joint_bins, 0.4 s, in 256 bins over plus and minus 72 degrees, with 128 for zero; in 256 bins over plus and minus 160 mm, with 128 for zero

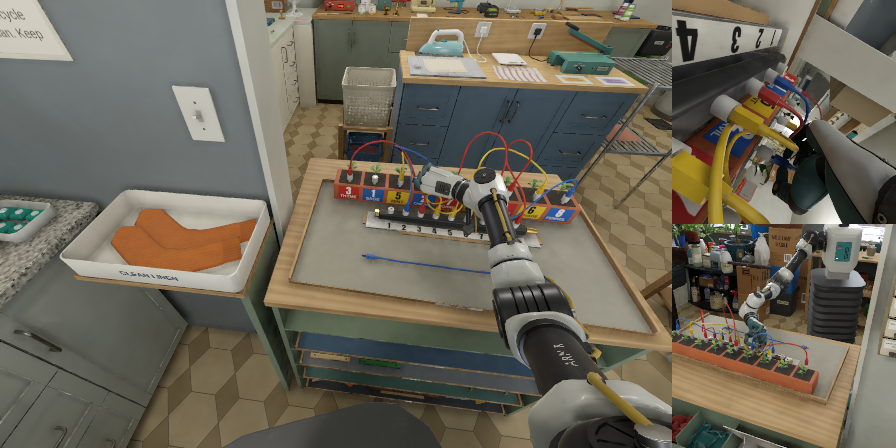R joints 38 33 58 87 -42 -147, 702 -457 129, 93 -31 -22, 30 95 -5, 3, tips 18 34 107, 18 61 108, 7 43 70, -10 40 63, -21 39 57. Torso joints 381. Base. Head -13 45. Camera 81 -24 644, 67 -16 -72, -23 -97 0

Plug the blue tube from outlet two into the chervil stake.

129 128 129 125 127 131 23 128 128 127 127 129 128 128 129 131 128 128 128 128 128 128 128 128 128 128 128 128
